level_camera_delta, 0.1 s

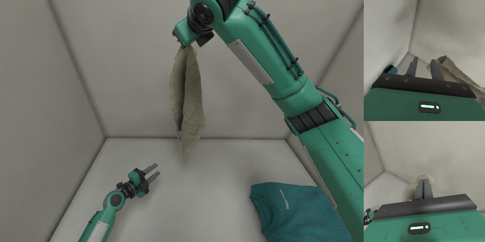R 17 95 518, -20 48 85, 78 -44 44, 3. L -121 627 433, 64 13 76, -19 -93 32, 34. Base. Head 0 38. Camera 1664, 0 62 79, 100 0 0

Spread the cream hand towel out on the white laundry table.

R493488501501503501500 L500500499511498509500 B500500500 E500500
